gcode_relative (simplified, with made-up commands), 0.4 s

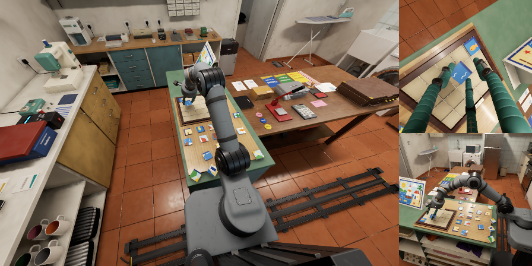R 794 106 81, 47 9 -88, 85 21 48, 57. Base. Head -10 52. Camera 14 155 696, 60 -11 -79, -18 -98 0

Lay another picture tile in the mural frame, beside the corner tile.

G91 G1 X72.2 Y-11.6 Z-6.6 A2.1 B-2.6 C-6.7 S53.8
